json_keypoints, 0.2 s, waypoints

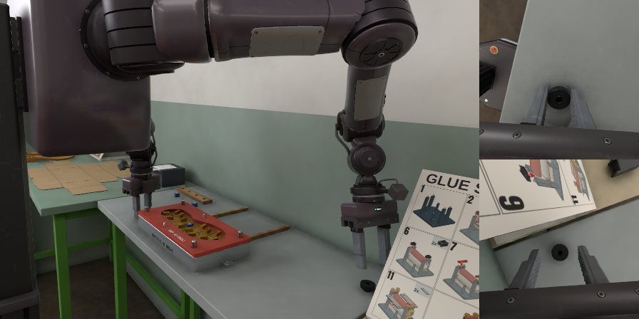R 508 -331 72, -7 -23 -97, -96 27 0, 50. L 289 334 15, 0 0 -100, 97 25 0, 29. Base. Camera -119 -672 399, 61 77 -19, 79 -62 3
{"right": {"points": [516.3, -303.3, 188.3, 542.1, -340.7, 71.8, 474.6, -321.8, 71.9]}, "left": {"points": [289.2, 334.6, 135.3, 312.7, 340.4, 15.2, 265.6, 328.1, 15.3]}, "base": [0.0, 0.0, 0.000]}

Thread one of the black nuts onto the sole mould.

{"right": {"points": [516.1, -303.2, 188.4, 541.9, -340.7, 71.9, 474.4, -321.8, 72.0]}, "left": {"points": [289.3, 334.8, 145.5, 298.9, 337.0, 25.5, 279.6, 332.0, 25.5]}, "base": [0.0, -0.1, 0.000]}
